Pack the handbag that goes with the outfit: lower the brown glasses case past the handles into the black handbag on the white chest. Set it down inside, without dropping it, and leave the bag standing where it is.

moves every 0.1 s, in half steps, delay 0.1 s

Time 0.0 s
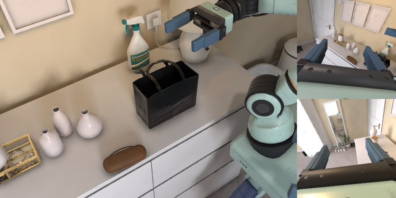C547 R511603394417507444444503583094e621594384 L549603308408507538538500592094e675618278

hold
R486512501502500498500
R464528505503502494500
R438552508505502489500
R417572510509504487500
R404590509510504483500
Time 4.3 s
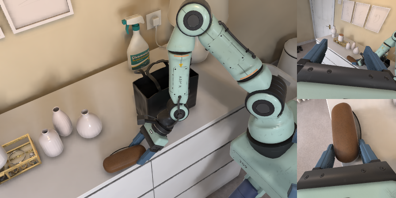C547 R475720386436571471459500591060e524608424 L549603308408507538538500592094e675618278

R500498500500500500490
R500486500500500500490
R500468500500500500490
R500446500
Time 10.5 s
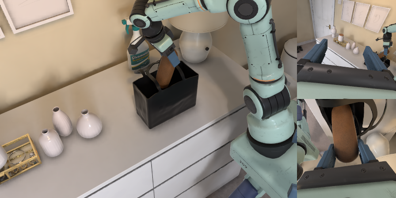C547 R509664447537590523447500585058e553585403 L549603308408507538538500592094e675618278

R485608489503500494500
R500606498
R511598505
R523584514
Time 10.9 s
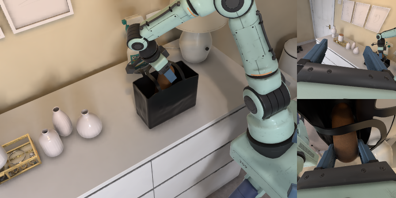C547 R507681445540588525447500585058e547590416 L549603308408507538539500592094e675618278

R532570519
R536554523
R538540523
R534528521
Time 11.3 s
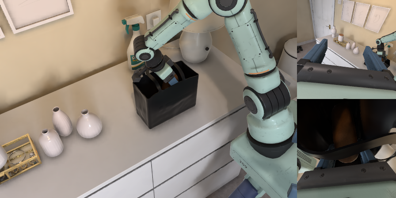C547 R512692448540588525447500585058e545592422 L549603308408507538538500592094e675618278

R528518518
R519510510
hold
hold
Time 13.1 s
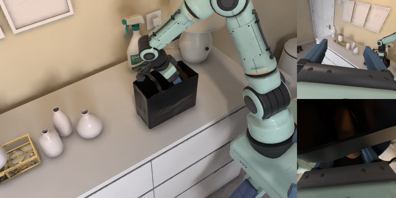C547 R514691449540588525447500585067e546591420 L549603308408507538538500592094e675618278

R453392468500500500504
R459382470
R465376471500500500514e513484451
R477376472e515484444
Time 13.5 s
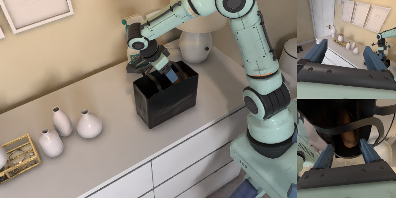C547 R507676445540588525447500585071e548589415 L549603308408507538538500592094e675618278

R487380471500500498509e515484442
R499394472e517486446
R506412475
R508442481
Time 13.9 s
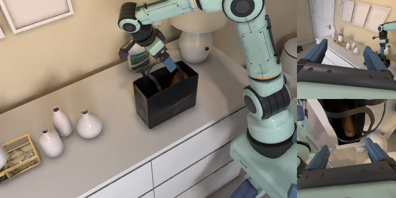C547 R504657441540588525447500585094e550586406 L549603308408507538538500592094e675618278

R507468489
R504486496500500500500
hold
hold
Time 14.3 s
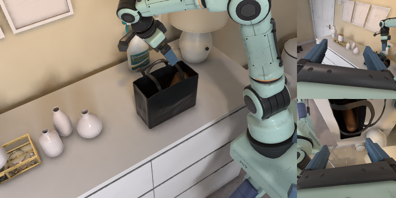C547 R505650438540588525447500585094e552585402 L549603308408507538538500592094e675618278

hold
hold
hold
hold
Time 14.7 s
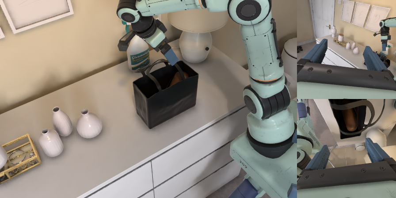C547 R505650438540588525447500585094e552585402 L549603308408507538538500592094e675618278

hold
hold
hold
hold
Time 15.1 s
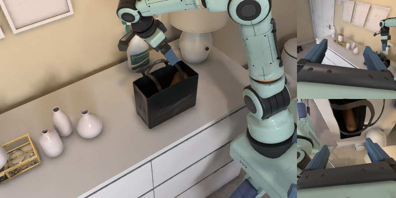C547 R505650438540588525447500585094e552585402 L549603308408507538538500592094e675618278

done
